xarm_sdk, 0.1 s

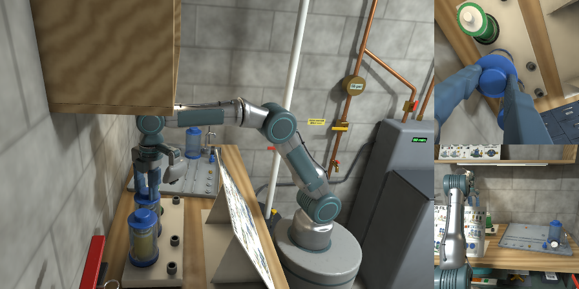R 499 397 189, 0 -1 -100, -98 19 0, 42. Base. Camera 51 1014 720, 34 -84 -42, -91 -40 7
arm.set_servo_cartesian([499.3, 396.7, 189.2, 180.0, -0.6, -101.1])
arm.set_gripper_position(399)
base.move(0.0, 0.0, 0.0)

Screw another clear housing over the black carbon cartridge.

arm.set_servo_cartesian([502.2, 402.4, 187.7, 180.3, 0.4, -116.1])
arm.set_gripper_position(294)
base.move(0.0, -0.1, 0.0)
